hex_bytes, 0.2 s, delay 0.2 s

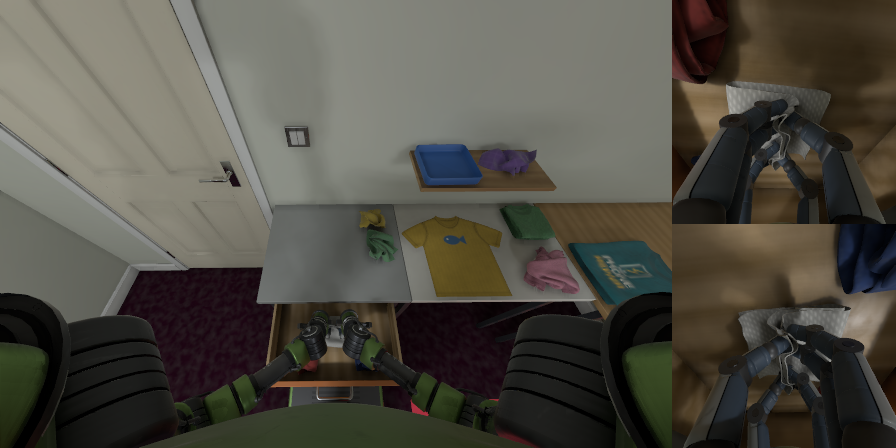R 30 985 176, -14 99 3, 1 3 -100, 0, tips 0 -2 144, 12 11 144, -12 7 148. L -40 985 176, 14 99 4, -2 -3 100, 0, tips 0 6 145, 12 -5 147, -12 -3 147. Base. Head 0 55. Camera 1693, 0 82 57, 100 0 0

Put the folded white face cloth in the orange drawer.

7FA7FC7FB800800800FFF800800800800800800800800800804801802800800800FFF800800800800800800800800800800800800800800
